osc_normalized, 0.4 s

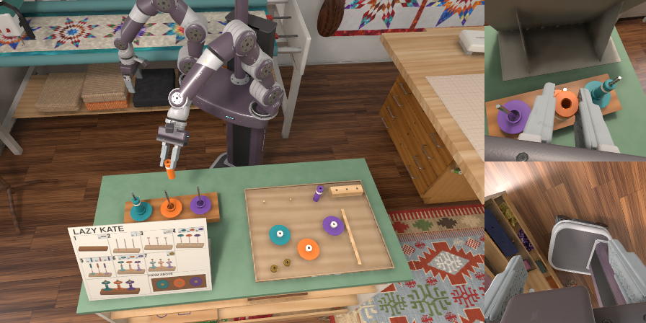R 204 -419 1031, 0 0 -100, -93 -38 0, 94. L 560 74 1146, 68 16 -71, 24 -97 1, 25. Base. Camera 993 588 2021, -53 -28 -80, -50 87 2

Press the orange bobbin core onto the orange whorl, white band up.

[0.007, 0.000, -0.001, 0.000, 0.000, 0.000, -1.00, 0.255, 0.030, -0.088, 0.000, 0.000, 0.000, 0.99, 0.000, 0.000, 0.000]
